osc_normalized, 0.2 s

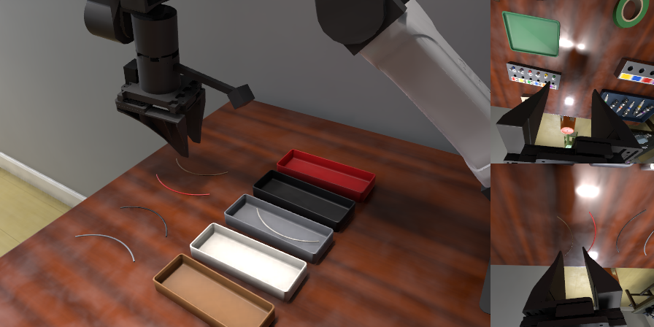R 514 -262 59, 14 0 -99, -17 99 -3, 36. L 396 296 141, 5 -2 -100, 10 100 -1, 75. Camera 122 161 415, 47 -67 -58, -85 -52 -8

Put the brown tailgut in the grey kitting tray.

[0.000, 0.000, -0.004, 0.000, 0.000, 0.000, 0.11, 0.000, 0.000, 0.000, 0.000, 0.000, 0.000, -1.00]
